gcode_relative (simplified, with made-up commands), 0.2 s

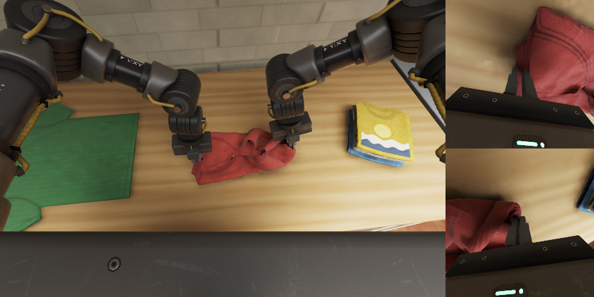R 480 -230 43, 4 -34 -94, 10 -94 34, 4. L 433 88 14, 0 0 -100, 11 -99 0, 10. Base. Head 0 60. Camera 116 0 635, 50 0 -87, 0 -100 0

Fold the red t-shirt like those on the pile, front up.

T1 G91 G1 X0.1 Y-8.7 Z5.1 A0.0 B0.0 C0.0 S3.7
